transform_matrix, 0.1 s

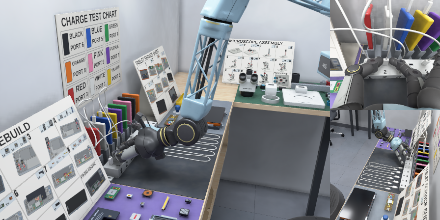R 861 127 63, 84 -28 -46, -28 -96 6, 14, tips 0 -17 174, 30 126 155, 0 21 178, -30 126 155. Base. Camera 640 1053 574, 7 -93 -36, -100 -8 1
matrix: 0.455 -0.283 0.844 0.861 -0.076 -0.957 -0.280 0.127 0.887 0.063 -0.457 0.063; gripper: 0.014; thumb: 0.000 -0.017 0.174; index: 0.030 0.126 0.155; middle: 0.000 0.021 0.178; ring: -0.030 0.126 0.155
base: 0.000 0.000 0.000

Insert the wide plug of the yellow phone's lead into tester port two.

matrix: 0.454 -0.284 0.844 0.861 -0.076 -0.957 -0.280 0.127 0.888 0.063 -0.456 0.064; gripper: 0.019; thumb: 0.000 -0.023 0.177; middle: 0.000 0.020 0.177; ring: -0.030 0.127 0.155
base: 0.000 0.000 -0.001
